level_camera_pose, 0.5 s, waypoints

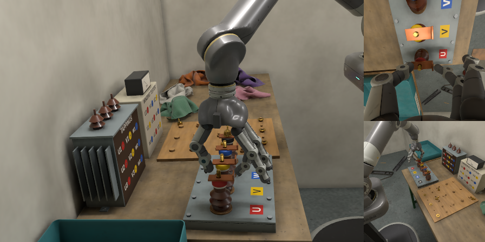R 57 424 797, -4 100 -1, 95 4 -31, 50, tips 0 -38 176, 30 99 175, 0 35 178, -30 99 175. Camera 573, -4 35 94, 99 10 0
R514606449496600499595504469050t500500500i500500500m500500500r500500500

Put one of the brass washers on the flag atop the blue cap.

R515602449496600499595504469055t500498500i500523484m500502500r500523484
